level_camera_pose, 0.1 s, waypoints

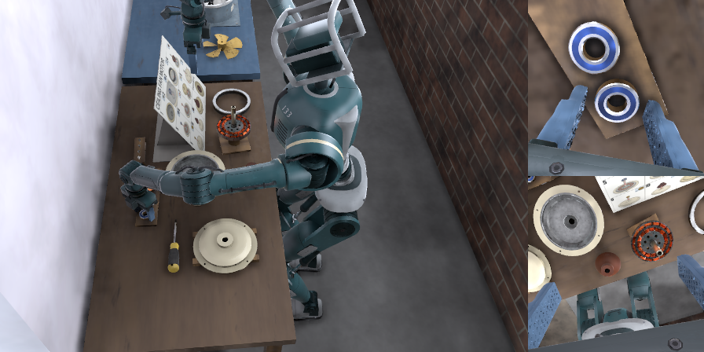R -178 911 1234, 0 100 0, 6 0 100, 110. L -363 1345 963, 2 100 1, 82 -1 -57, 54. Base. Camera 1371, 2 76 64, 100 -3 0
R456728559500600500506500600110 L409836491502600501582499443054 B500500500

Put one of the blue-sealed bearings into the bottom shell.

L409836491502600501582499443014
